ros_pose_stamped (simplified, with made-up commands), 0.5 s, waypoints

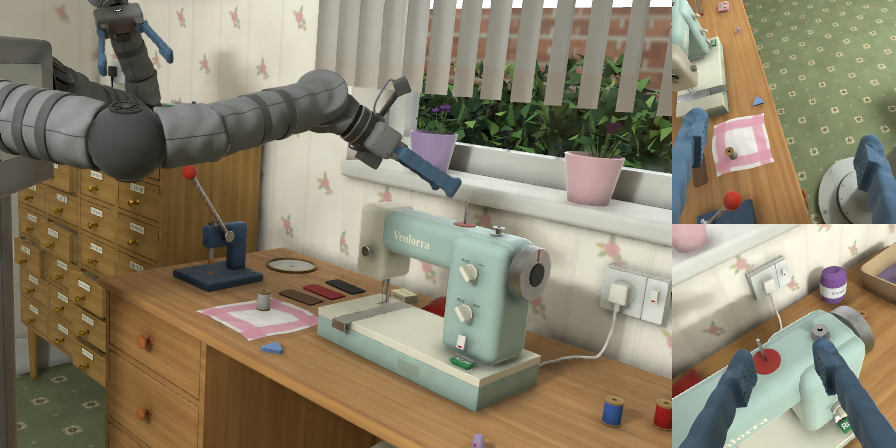R 843 -86 356, 85 19 -49, 22 -98 0, 50. L 236 256 514, 44 -65 -62, -89 -37 -25, 124. Camera 635 -1265 527, 3 98 -21, 100 -1 7
right_pose: {position: {x: 0.8429, y: -0.0857, z: 0.3559}, orientation: {x: -0.857, y: -0.096, z: -0.504, w: 0.055}}
right_gripper: {position: 0.0497}
left_pose: {position: {x: 0.2359, y: 0.2563, z: 0.5144}, orientation: {x: 0.716, y: -0.544, z: 0.416, w: 0.140}}
left_gripper: {position: 0.1240}

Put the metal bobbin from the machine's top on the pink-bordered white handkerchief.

right_pose: {position: {x: 0.9277, y: -0.1127, z: 0.3110}, orientation: {x: -0.856, y: -0.063, z: -0.512, w: 0.036}}
left_pose: {position: {x: 0.2359, y: 0.2563, z: 0.5143}, orientation: {x: 0.715, y: -0.544, z: 0.416, w: 0.140}}
